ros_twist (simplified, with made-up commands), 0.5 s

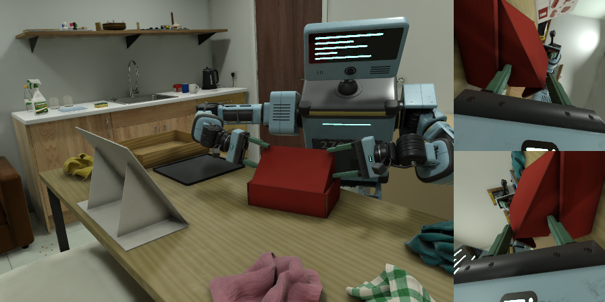R 468 -247 133, 15 95 -26, 2 -27 -96, 68. L 507 -17 136, -12 -96 -26, -10 -25 96, 68. Base. Camera 1561 56 475, -90 -35 -27, -35 93 -6

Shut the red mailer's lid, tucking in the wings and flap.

right_twist: {linear: {x: 0.000, y: 0.000, z: 0.000}, angular: {x: 0.00, y: 0.00, z: 0.00}}
right_gripper: {position: 0.068}
left_twist: {linear: {x: -0.004, y: 0.041, z: 0.018}, angular: {x: 0.08, y: 0.31, z: 0.11}}
left_gripper: {position: 0.090}
cmd_vel: {linear: {x: 0.000, y: 0.000}, angular: {z: 0.000}}
